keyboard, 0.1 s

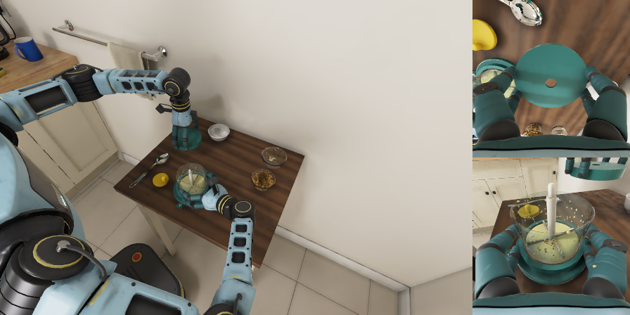R -117 638 425, -71 30 63, 66 0 75, 89, tips 19 -51 131, 19 54 132, -19 58 131, -19 -57 132. L -163 567 594, 0 100 1, 21 -1 98, 94, tips 20 54 131, 19 -56 131, -19 -54 132, -19 54 132. Base. Camera 679, 3 75 66, 100 -3 0

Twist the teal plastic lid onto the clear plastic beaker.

R> x14 L> d4 r8 s22 x15 ring 1 0 0
